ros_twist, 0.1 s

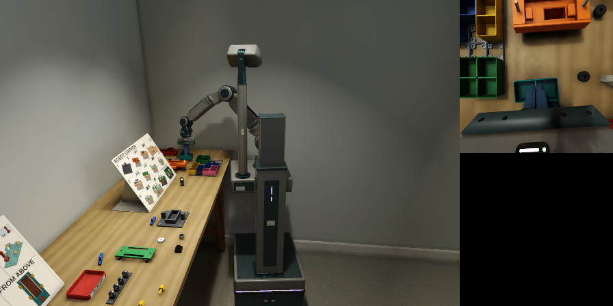R 224 516 38, -33 3 -94, 7 100 1, 1. Base. Camera -1685 216 771, 93 0 -35, -1 -100 -2

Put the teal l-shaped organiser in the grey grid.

twist: {linear: {x: 0.000, y: 0.003, z: 0.093}, angular: {x: 0.00, y: 0.00, z: 0.00}}
gripper: {position: 0.000}
cmd_vel: {linear: {x: 0.000, y: 0.000}, angular: {z: 0.00}}
